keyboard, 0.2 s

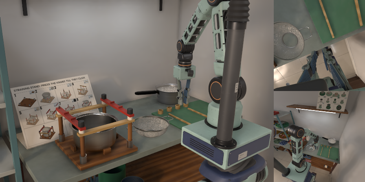R 240 519 1409, 2 100 2, 89 -2 45, 21. Base. Camera 1551, 0 32 95, 100 -1 0

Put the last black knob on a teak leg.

> d38 f11 w27
